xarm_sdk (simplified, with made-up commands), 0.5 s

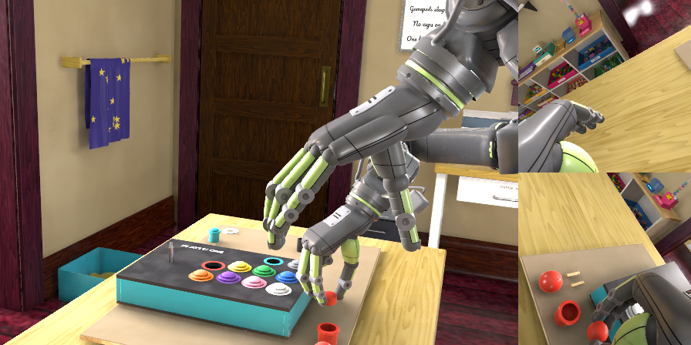R 408 -89 75, -1 -1 -100, 92 39 -1, 17, tips 14 28 125, 24 60 126, 6 60 125, -10 42 56, -22 42 51. L 423 267 292, 0 0 -100, -100 0 0, 96, tips 15 12 123, 21 -106 124, 4 -106 125, -13 -107 122, -28 -104 102. Base. Camera 469 773 461, 6 -97 -23, -100 -8 5
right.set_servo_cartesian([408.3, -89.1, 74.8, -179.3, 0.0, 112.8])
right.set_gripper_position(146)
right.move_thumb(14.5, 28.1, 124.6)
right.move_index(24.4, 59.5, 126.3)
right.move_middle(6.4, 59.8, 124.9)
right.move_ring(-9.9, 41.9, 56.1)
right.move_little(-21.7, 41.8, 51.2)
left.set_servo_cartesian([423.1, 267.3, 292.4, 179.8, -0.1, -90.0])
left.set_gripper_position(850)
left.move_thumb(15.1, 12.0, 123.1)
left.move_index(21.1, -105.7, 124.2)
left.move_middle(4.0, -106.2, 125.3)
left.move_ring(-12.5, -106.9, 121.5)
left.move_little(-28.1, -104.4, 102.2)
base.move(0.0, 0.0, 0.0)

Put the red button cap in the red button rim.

right.set_servo_cartesian([401.9, -52.3, 61.3, -179.7, 0.1, 114.9])
right.set_gripper_position(12)
right.move_thumb(17.9, 43.1, 120.7)
right.move_index(22.3, 49.5, 122.3)
right.move_middle(6.1, 56.5, 123.7)
right.move_ring(-10.0, 43.3, 55.6)
right.move_little(-21.3, 41.8, 51.4)
left.set_servo_cartesian([422.9, 267.6, 292.4, 179.9, 0.0, -90.0])
